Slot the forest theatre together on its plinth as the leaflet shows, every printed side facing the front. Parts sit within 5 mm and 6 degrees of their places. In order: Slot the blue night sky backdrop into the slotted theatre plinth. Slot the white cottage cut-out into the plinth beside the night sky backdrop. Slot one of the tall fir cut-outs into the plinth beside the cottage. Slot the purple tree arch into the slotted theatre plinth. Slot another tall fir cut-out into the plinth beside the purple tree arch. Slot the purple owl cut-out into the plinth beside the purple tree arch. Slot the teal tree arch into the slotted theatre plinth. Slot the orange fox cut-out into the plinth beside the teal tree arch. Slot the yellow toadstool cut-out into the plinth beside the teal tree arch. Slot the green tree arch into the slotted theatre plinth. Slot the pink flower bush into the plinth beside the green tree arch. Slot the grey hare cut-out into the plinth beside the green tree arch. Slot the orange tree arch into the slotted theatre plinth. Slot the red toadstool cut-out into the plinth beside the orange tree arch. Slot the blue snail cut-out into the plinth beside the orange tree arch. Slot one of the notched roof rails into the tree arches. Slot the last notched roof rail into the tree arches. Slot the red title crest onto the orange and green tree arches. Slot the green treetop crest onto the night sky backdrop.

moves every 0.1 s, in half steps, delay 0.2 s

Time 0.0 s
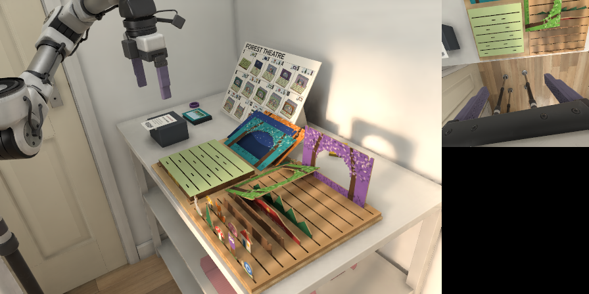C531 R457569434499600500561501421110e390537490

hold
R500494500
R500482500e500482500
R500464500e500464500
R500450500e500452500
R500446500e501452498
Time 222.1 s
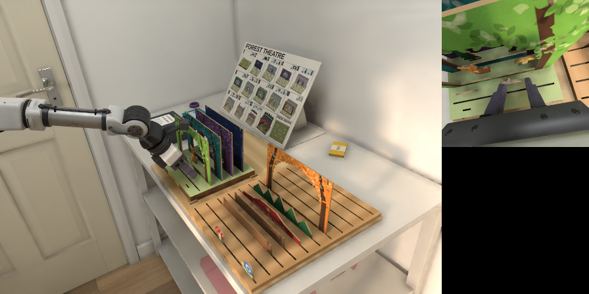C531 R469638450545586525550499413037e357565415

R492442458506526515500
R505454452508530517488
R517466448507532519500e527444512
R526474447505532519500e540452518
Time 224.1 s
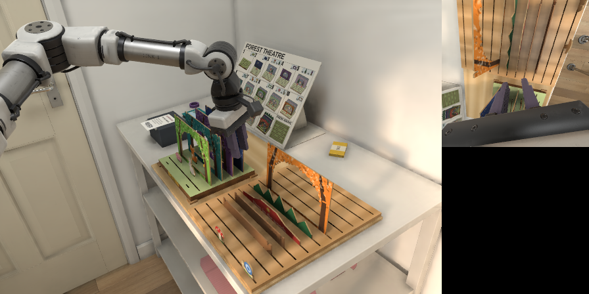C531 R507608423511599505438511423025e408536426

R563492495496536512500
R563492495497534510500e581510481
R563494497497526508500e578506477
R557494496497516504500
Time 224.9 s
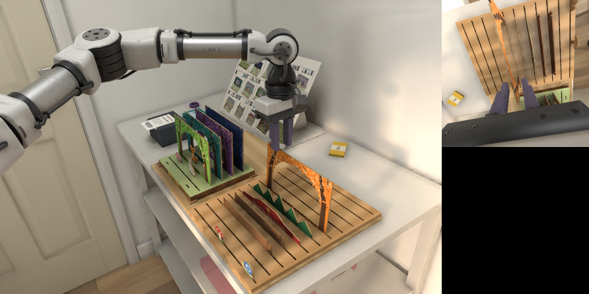C531 R530606421500600499414500450025e438541420

hold
hold
R513502480
R526504457
R529514450
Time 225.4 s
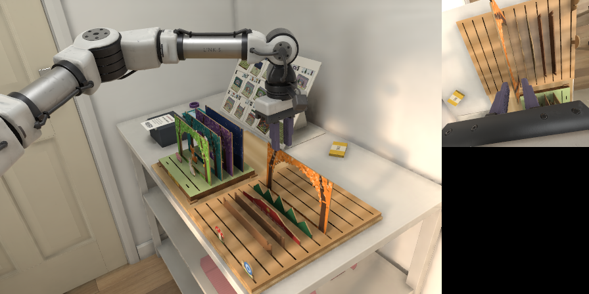C531 R530606421501600499414500449025e438541420

R522522461e524504489
R513530478
R505532493
R500532498
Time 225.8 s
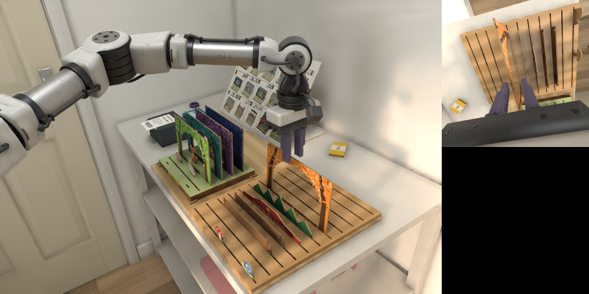C531 R535609412501600499414500449025e443542417

R500530500
R500518500
hold
hold
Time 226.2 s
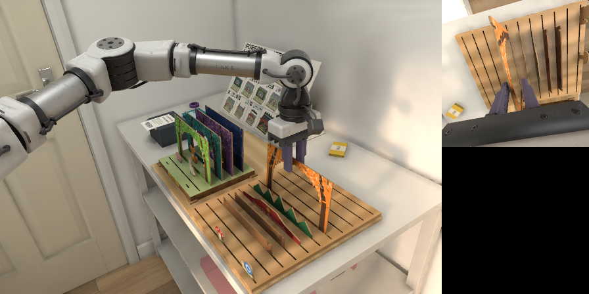C531 R536615411501600499414500449025e444546417

R500500500500500500475
hold
hold
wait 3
R500498500
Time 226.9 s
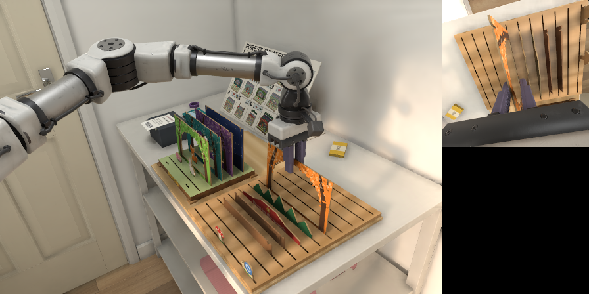C531 R536616411501600499414500449012e445546417

R500484500
R498468500
R494448501e492468499
R486432502e486458500
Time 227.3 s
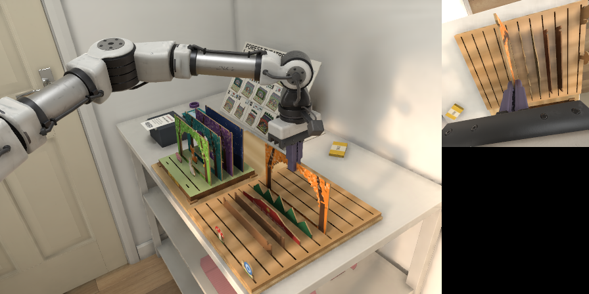C531 R536615411501600499414500449002e444546417

R469416504e469452504
R453408505e452450507
R440406508e440448510
R432408507e434450509
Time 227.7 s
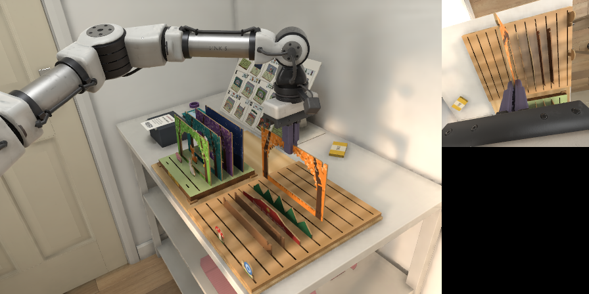C531 R532601411501600499414500449002e441538418

R426416510e428456508
R419424513498500502500e426476512
R412434520e417498516
R405448527498500500500e411498514
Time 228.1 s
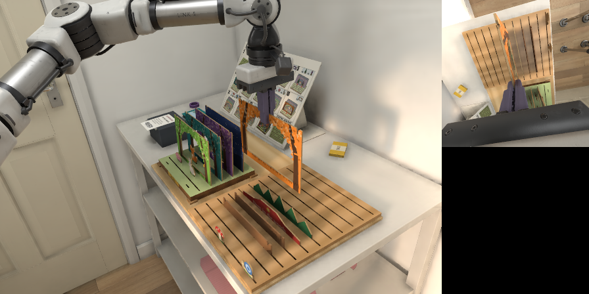C531 R519582413501600500414501449002e427528420

R400466536498500500500e404496509
R399482542e402500504
R400504548e405512503
R405522555498500502500e409520501
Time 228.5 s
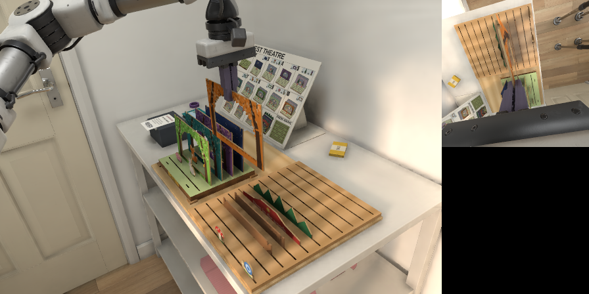C531 R500571419502600499414501449002e408526422

R414538563e419528501
R426550566498500500500e431534500
R436562568e441540500
R442568568e452542499
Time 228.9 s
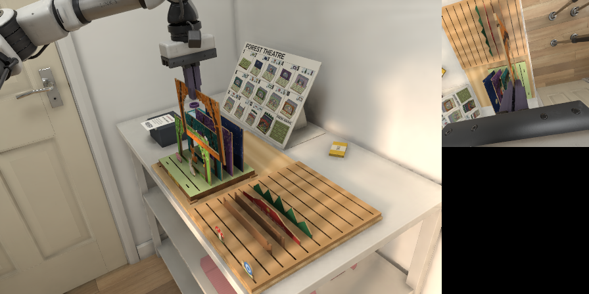C531 R480574430502600497414500449002e389530423

R448572567500500500500e462544501
R454576566e469544502
R463582559e479546503
R473584551500500500500e484542502
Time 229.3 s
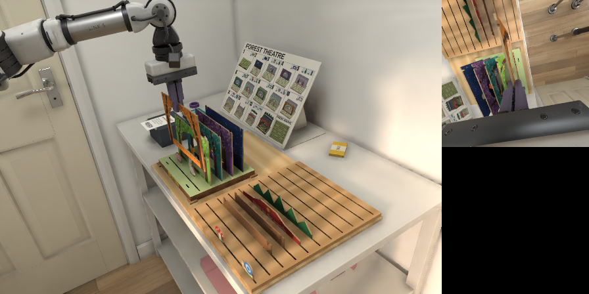C531 R468588445502600496414500449002e379539423

R485570536
R495550522
R501526506
R502508502
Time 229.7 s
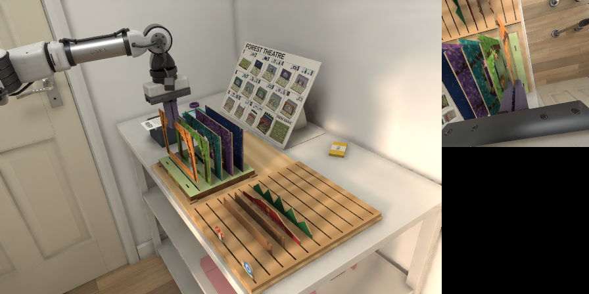C531 R462605455502600496414499449002e376548424

hold
R500500500
hold
R500504498
R500508498
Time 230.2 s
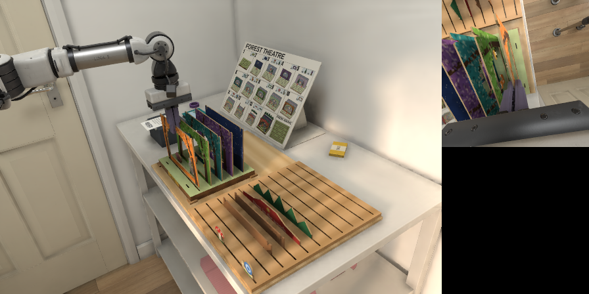C531 R462608456502600496414500450002e376550424

R500512500
R500510502
R497506506
R495502509
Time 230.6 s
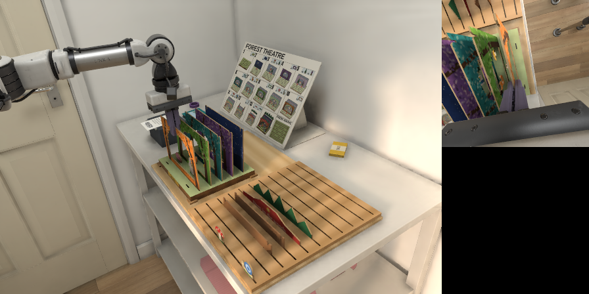C531 R462610456502600496414500449002e376550424

R495502507502500500500
R500504502504500501500
R503506496506500503500
R503508496506500503500
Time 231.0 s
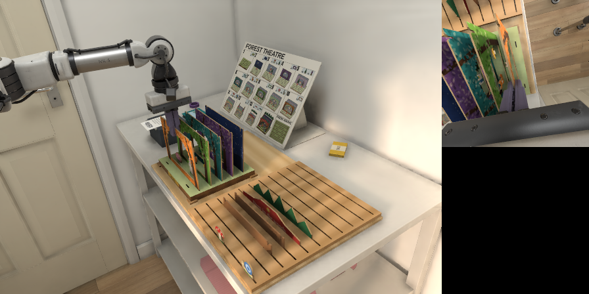C531 R462611457502600496414500450002e376551424

R501506496504500503500
R500502500
hold
hold
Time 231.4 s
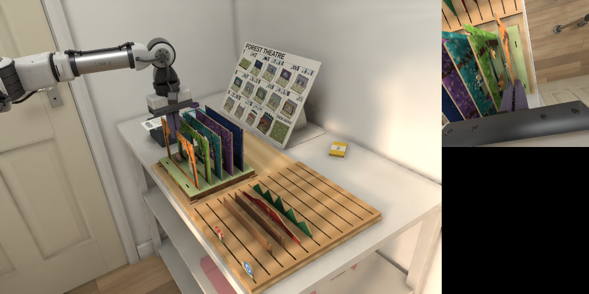C531 R462612456501600499414500450002e376551424

R504506501499500504500
R508510503497500508511
R508508503
hold
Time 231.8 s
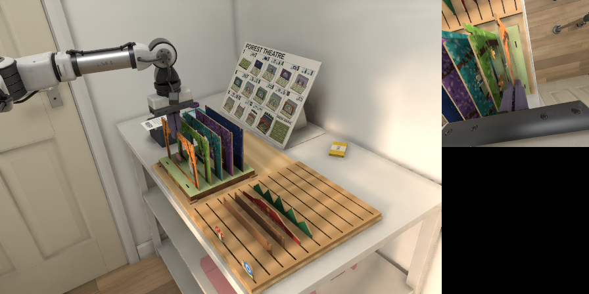C531 R463613457499600498414498450002e377551424

hold
hold
hold
R500496500
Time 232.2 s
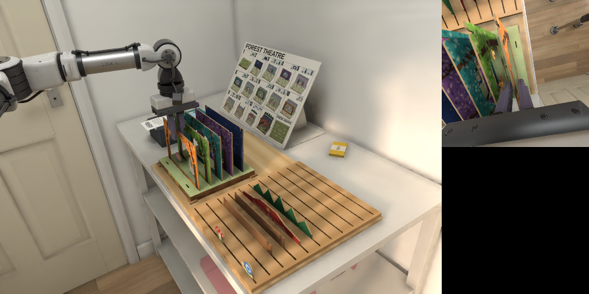C531 R463613457497600497414496450013e380551425

R500476500e500480498
R502454500
R505448495
R508460487
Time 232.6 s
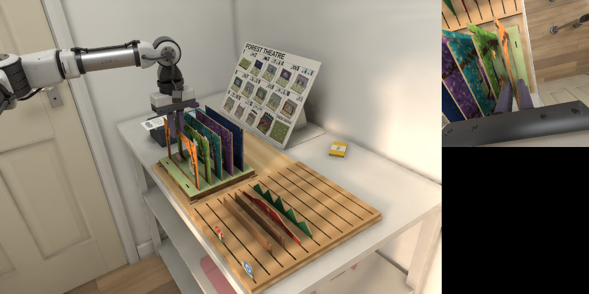C531 R463610457497600498414496450013e380550425

R517478468500492498500
R525490453503482496535
R528496445505474493500e494492497
R530498444506468489500e487488494
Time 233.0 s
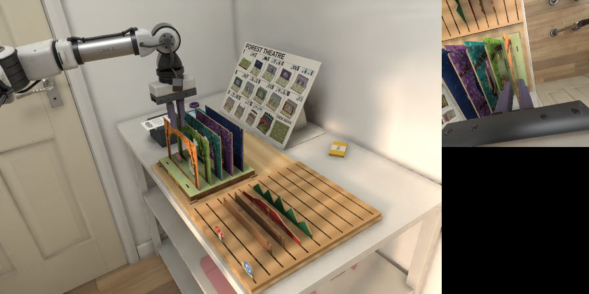C531 R466603452498600498416497446013e380546425

R530500444506464487500
R530502444504464488500
R530502442502464488500
R530504442502464486500
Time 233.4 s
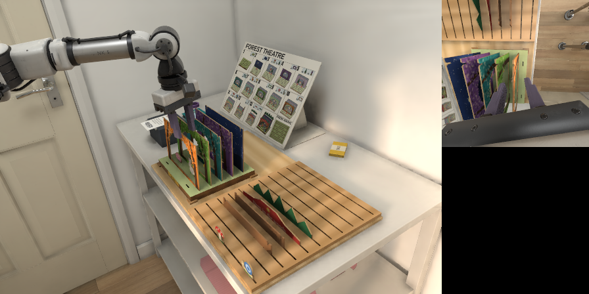C531 R472602441506600503431506428043e378544424

R530506444502462486500e500498500
R530510444502464486500e506494501
R532514446502464486500
R530520448500464484500
